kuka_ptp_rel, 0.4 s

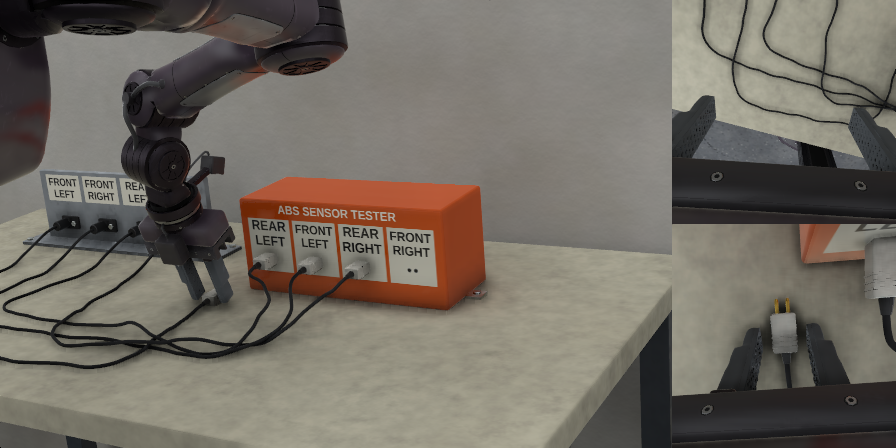R joints 74 14 -101 75 -64 -30 160, 554 -41 19, 34 -7 -94, -20 -98 0, 36. L joints 133 35 -130 96 -74 32 144, 514 223 304, 0 0 -100, 0 -100 0, 110. Torso joints 831. Camera -714 -680 496, 91 32 -27, 31 -95 -10

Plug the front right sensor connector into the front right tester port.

R: PTP_REL {A1 -0.26, A2 -0.25, A3 -0.24, A4 -0.76, A5 0.55, A6 0.13, A7 -0.53}
L: PTP_REL {A1 -0.05, A2 -0.04, A3 0.00, A4 -0.06, A5 0.02, A6 0.00, A7 0.00}
